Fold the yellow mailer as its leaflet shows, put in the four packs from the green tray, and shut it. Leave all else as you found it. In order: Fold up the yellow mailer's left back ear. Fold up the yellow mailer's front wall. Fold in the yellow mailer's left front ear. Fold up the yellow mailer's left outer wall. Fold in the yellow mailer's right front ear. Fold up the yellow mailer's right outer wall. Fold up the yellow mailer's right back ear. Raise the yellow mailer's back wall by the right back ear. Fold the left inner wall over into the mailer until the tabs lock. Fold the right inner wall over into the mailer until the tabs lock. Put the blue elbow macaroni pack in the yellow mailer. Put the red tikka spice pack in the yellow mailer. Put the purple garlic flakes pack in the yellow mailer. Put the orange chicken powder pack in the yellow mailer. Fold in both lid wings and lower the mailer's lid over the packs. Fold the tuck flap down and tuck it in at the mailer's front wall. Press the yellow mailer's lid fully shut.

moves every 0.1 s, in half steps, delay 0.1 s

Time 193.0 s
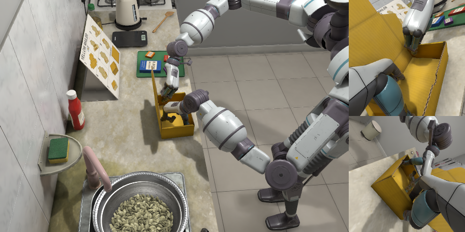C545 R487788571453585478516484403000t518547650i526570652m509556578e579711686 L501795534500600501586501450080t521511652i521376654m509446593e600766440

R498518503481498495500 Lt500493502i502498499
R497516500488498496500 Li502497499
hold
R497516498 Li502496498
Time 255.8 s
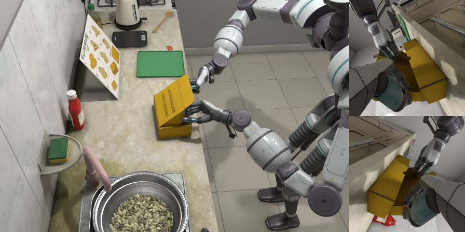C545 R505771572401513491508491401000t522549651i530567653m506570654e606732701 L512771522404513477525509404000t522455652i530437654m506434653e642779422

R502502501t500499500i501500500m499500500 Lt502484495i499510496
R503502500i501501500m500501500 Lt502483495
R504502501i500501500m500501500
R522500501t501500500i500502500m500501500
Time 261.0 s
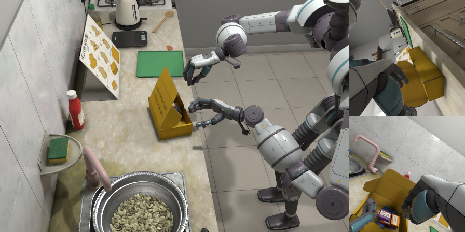C545 R520748555463593494408463486000t521550653i531565655m506563654e580745671 L524765514408524470532506405075t521491653i530396654m505395654e645771414

R498502499 L487474425500484470500t500511500i500490500m500489500
L481474443502484471500t500511500i500490500m500489500
L472474458502484471500i500492500m500492500
L465476473500482470500
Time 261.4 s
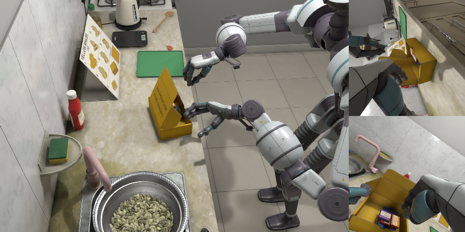C545 R520748555463593495408463486000t521550653i531565655m506563654e580745671 L521761500419544461543499410102t521504653i530382654m505382655e637759407

L459476484500482470500t500499500e421472520
L455476493500484470500e416476531
Rt501503499i499497499 L452476496502484471500m501499500e414482540
L453480499503484470500
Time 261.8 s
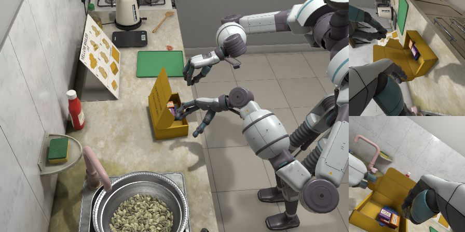C545 R520748555463593495408463486000t521550653i530565655m506563654e580745671 L513757497436560452553489416102t521503653i530381654m506382655e619754413

L452478501500484470500
Ri500498499 L452476501500484470500m500499500
L453480502502484471500
L454482505502484471500
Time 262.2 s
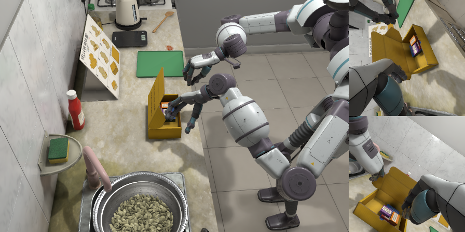C545 R520748555463593495408463486000t521550653i530565654m506563654e580745671 L503753497457573447558477422102t521503653i530381654m506381655e602750423

Rt500503499 L453484509501484473500
L453488515501484473500
L454494520500484470500
L457500530500484470500
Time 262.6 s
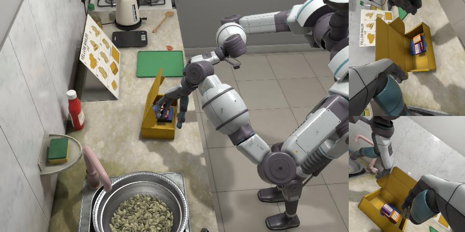C545 R520748555463593495408463486000t521550653i530565654m506563654e580745671 L494751499481581444561465429102t521503653i530381654m506381655e586744437

L458504538501484473500
L461512548501484473500
L465518556501484473500m500498500
L464520560499484474500
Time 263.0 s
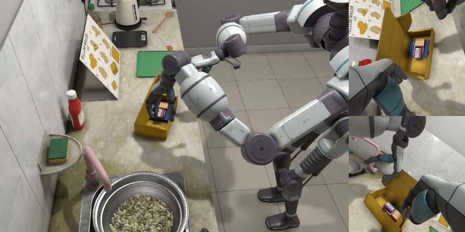C545 R520748555463593495408463486000t521550653i530565654m506563654e580745671 L486753509507583444560452436103t521503653i530381654m506380655e573738455

L463522562501486473500
L464522563501486473500e457456593
L466524564501486473500e460440582
L471530561501486476500e466434577
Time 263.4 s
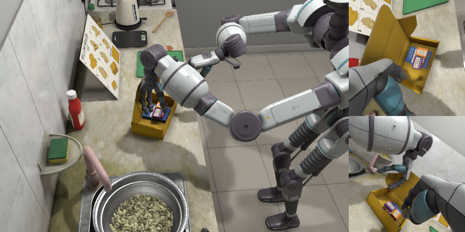C545 R520748555463593495408463486000t521550653i530565654m506563654e580745671 L479758523531579447555440442103t521503653i530381654m506380655e563728475

L480540553500488480500e476446567
L496544538501492488500e488468531
L512552524e498496496
L519548512e505516481
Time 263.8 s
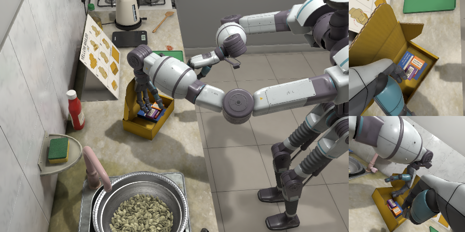C545 R520748556463593494408463486000t521550653i530565654m506563654e580745671 L478768533543575449551434446103t521503653i530381654m506380655e560721484

L520538507502500501500
L516534505
L515530504
L507518500
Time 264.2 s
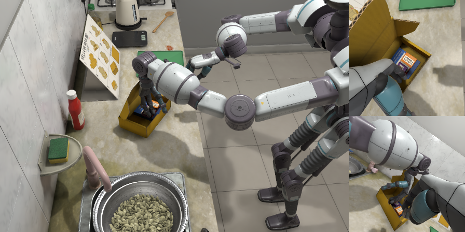C545 R520748555463593494408463486000t521550653i530565654m506563654e580745671 L482774534542576450552435445103t521503653i530381654m506380655e561725481

hold
hold
hold
Rt501502499
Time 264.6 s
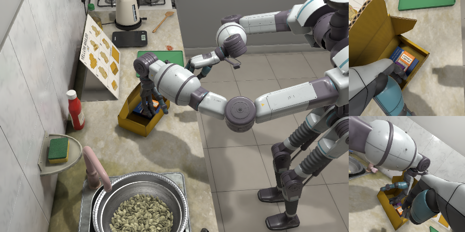C545 R520748555463593494408463486000t521550653i530565654m506563654e580745671 L482775534541576450553436445102t521503653i530381654m505381655e562726480

hold
R498500509506492505500t500496500i500505501m500507501
R500500520514482511500t500480502i500514502m499519502 Lt500499500i500501500m501501499
R501502528517474513500t500470502i501533501m500532502 L504506498504494501500
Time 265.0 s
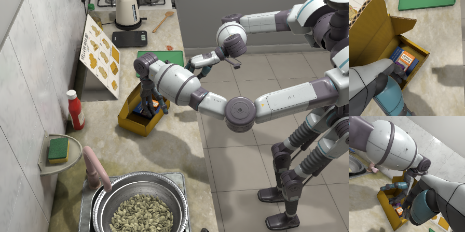C545 R520748557460591497411460478007t521544653i530570655m506571655e582743675 L482775534541576450553436445102t521503653i530381654m506381654e562726480

R498502532519472515500t500470500i500527500m500523500 L510504497513486510500m501501500
R498502532520472513500t500482499i499520498m500516499 L513502493517482518500
R501500528520472513500i499508499m500509499 L514500488520482520500
R502500530521472516500 L514504488520482520500m499500500
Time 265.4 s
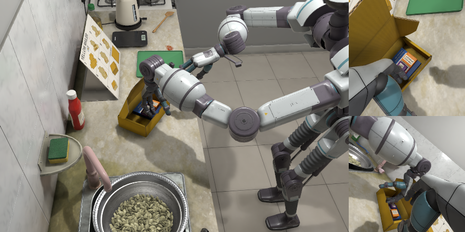C545 R519748564450587501423456454063t521515653i530600655m506598655e590737687 L484776534535586464567450445100t521502653i530382654m507382654e567733468

R502502534521472516500e543458556 L516510489520480520500
R500504536520472513500m500501500 L516516489521480521500
R499504534520472513500 L513518487521482521500
R498504532520472513500 L513518487520482520500
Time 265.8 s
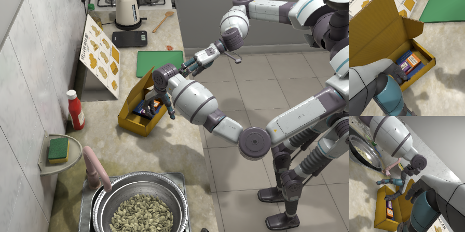C545 R519748571440580503440457432066t521514653i530601655m506601655e599728698 L487779532524595482581470450100t521502653i530382654m506382654e576743454

R500502533520472513500 L513516490518482519500
R500502533519472515500 L521512496512484514500
R500504536519472515500 L532506504504484505500e523514477
R500504536520472513500 L538502509500484500500
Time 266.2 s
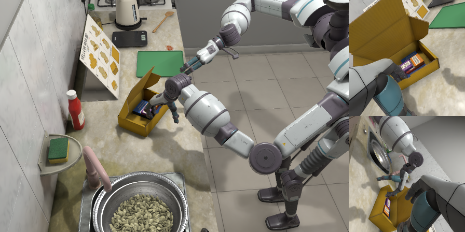C545 R518748578430572500462463415066t521514653i530601655m506601655e609720707 L491781532515599493590483459100t521502653i530382654m505382654e584750446

R499502534520472513500 L543500510498482499500
R499504534520472513500 L546504510500482497500
R499504534520472513500 L544500508501482498500
R500502533520472513500 L544500508500482500500
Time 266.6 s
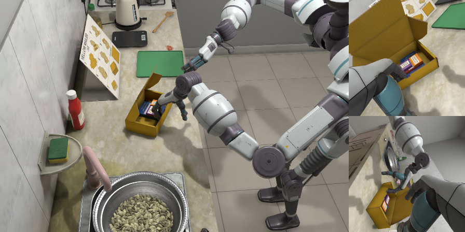C545 R518749586423564495485474405066t521514653i530601655m506601655e617711713 L500781534516599496594483472101t521502653i530381654m505382654e588753444

R500502533520472513500 L546502512498482499500
R499504534520472513500 L543500513498480499500m501500501
R499504534520474513500 L540500513498480499500
R497502530519476512500 L537502514500482497500
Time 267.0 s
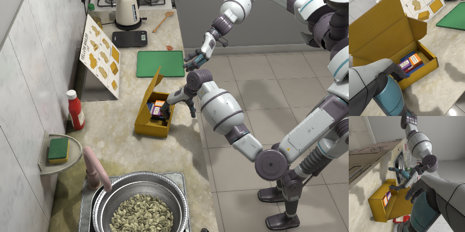C545 R517749593418556488507489401066t521514653i530601655m506601655e623702717 L510781537516599498598483487101t521502653i530381654m506381655e590757444

R498502526517478511500 L534502511501486498500
R498502526517480511500 L533500510500486500500i499501500m500501500e503508502
R499502527517480511500 L537500508498486499500i499501501e502506501
R501502526517478511500 L538500509498486499500
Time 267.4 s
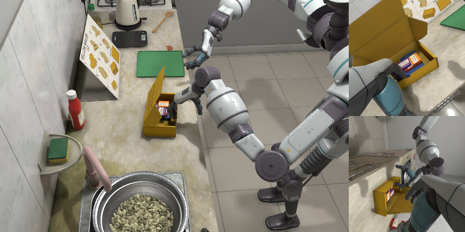C545 R517749598416550481523502403066t521514653i530601655m506601655e627697718 L518781539517599500599483498101t521502653i530381654m506381655e591759445

R499500517512484507500 L541500509500486500500i500502501
L542500507501486498500i500502500
L542500504500488497500m500501500
L539502505498490499500
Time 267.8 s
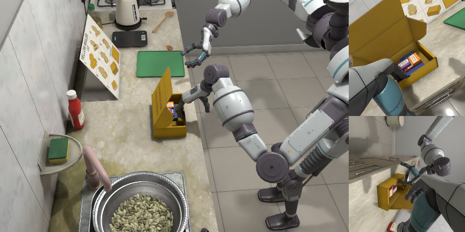C545 R517749600415549478530508405066t521514653i530601655m506601655e628697719 L527781541517599502598483508100t521502653i530382655m506382655e593763446

L528502503498494499500
L512500501
hold
hold
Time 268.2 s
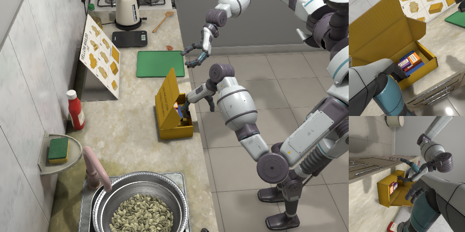C545 R517749600415549478529508405066t521514653i530601655m506601655e627697719 L530781542517599502598483511100t521502653i529382655m506382655e594764446

R500502500 L493484500500496500500t500499501i501501500
L490464500500492500500i500501500
L492446497498498503500t500499500e471462498
L499440494494508505500i500501500m500501500e465434476
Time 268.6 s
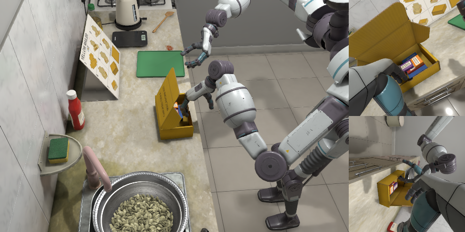C545 R517749600415549478529508405066t521514653i530601655m506601655e628697719 L529774541516599502598484513099t521501654i530383655m506382655e591760447

L500448490490518510500t500496500i500504500m500505500e474434468
L497468488487526513500t500493500i500507500m500508500e489456469
L500484487486532515500t500490500i500510500m500510500e499472469
L498486486485532516500t500489500i500510500m500510500e504474468
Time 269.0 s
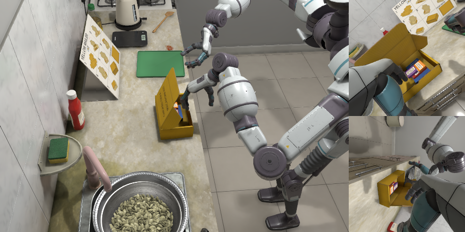C545 R517749600416549478529508405066t521514653i530601655m506601655e627697719 L528766538506599490600493496084t521494653i530391655m506390655e587749440

L497486488485530516500t500499500i500501500m500501500e507474468
L498488486486530515500t500491500i500505500m500503499
L500492487486532515500t500499500i500502500m500503500
L498490486487532517500t500497500i500504500m500505500
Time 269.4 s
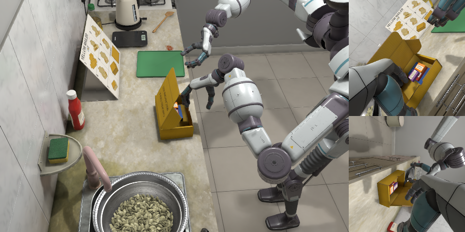C545 R517749600415549478529508405066t521514653i530601655m506601655e627697719 L527763535491597479596503473070t521486653i530397655m506396654e589744433

L498490486487532517500t500496500i500503500m500502500
L499490484485530516500t501485499i500509499m500504499
L499490484485530516500t500499500i501500500m500501500
L501492486486530515500t500504500i500497500
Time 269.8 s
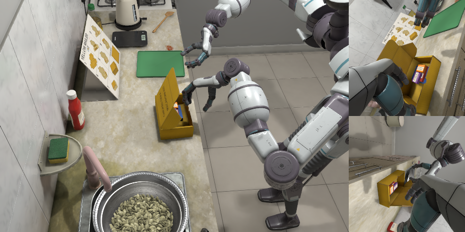C545 R517749600415549478530508405066t521514653i530601655m506601655e628697719 L526761532472592472586511450056t522478653i530403654m506400654e593739426

L499492484486532515500
L498492483485532516500e526472457
L498490483485530516500
L499490484485530516500
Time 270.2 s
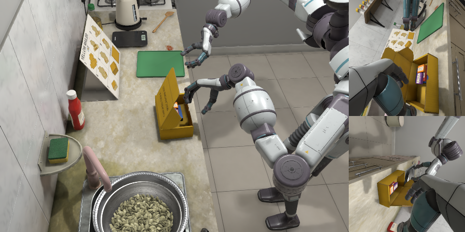C545 R517749600415549478530508405066t521514653i530601655m506601655e628697719 L525759528455584470570513430066t521485653i530399655m506399655e599734417

R498500493 L499492484488532516500
R497502485500498500500 L499492482488532516500
R496502472e474496491 L497492480485530516500
R495504464e467496487 L497492480485530516500
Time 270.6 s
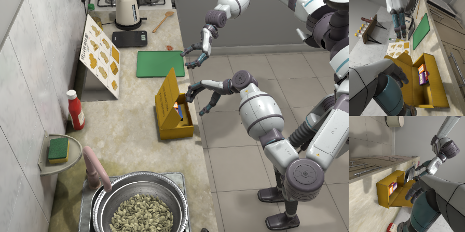C545 R516749597416549477530508405066t521514653i530601655m506601655e624697718 L525756525438574474550511414066t521485653i530399655m506399655e606729409

R494504455500498500500e459500484 L496492482485532516500
R493508450e453502482 L499494482486532515500
R491506446500498503500e450504477 L497492480486532515500
R491506443 L496490479485532516500
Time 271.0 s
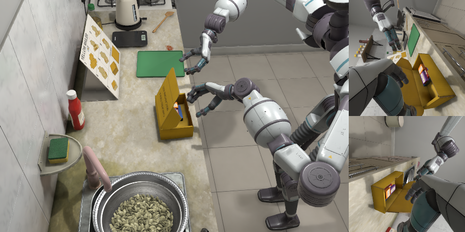C545 R515751586416548476532508405066t521514653i530601655m506601655e615697713 L524754521424563482527505404066t521485653i530399655m506399655e614723401

R489508446499498502500 L497492480485530516500
R484514452500496500500 L496496482486530515500
R474514468 L488496483486532515500
R471516482 L479502481487528513500
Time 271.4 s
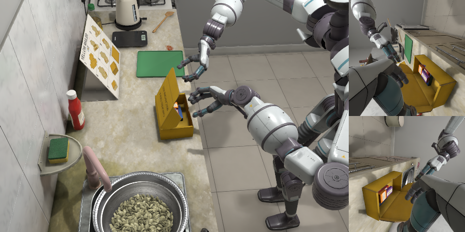C545 R511753576416548475533509406066t521514653i530601655m506601655e605700708 L522752518414551495504496400066t521485653i530399655m506399655e621715395

R476514492 L469510488491518508500
R484510495 L462516496
L476512502
L493506500500500500500
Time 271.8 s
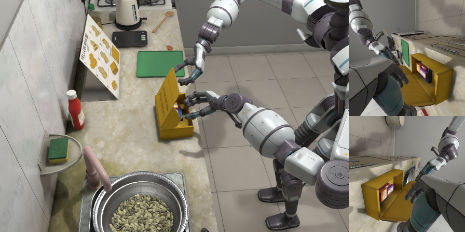C545 R507755575416548474533508406066t521514653i530601655m506601655e601701706 L515754516412548500496492400066t521485653i530399655m506399655e620713395

L501500498
hold
R500500500
hold
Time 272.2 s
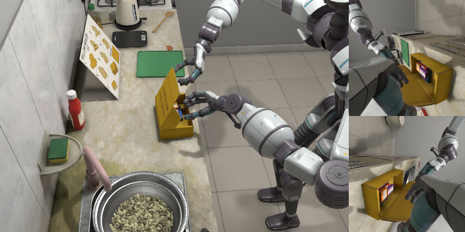C545 R508755575416548474533509406066t521514653i530601655m506601655e602701706 L516754516412548500496492400066t521485653i530399655m506399655e620713395

hold
L499500502
hold
L500500500
